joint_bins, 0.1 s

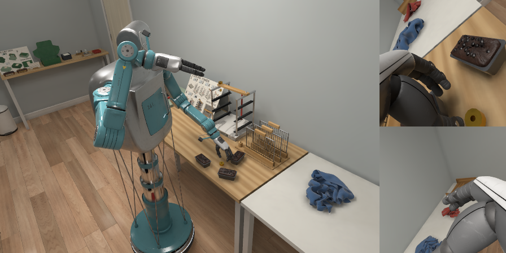R joints 85 52 -22 121 77 -93 103, 419 -196 1549, 35 80 -49, 92 -39 1, 96, tips 15 -12 123, 21 106 124, 4 106 125. L joints 5 25 -32 87 8 -38 18, 421 196 844, 9 3 -100, -95 30 -8, 44, tips 15 -18 124, 24 -76 125, 7 -76 125. Torso joints 494. Base. Camera 803 -1036 1871, -37 77 -52, 92 39 -8

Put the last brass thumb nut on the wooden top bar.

128 128 128 128 128 128 128 255 128 128 128 128 128 128 128 128 128 127 128 129 129 129 128 129 117 128 128 128 128 128 128 128 128 128 128 128 128 128
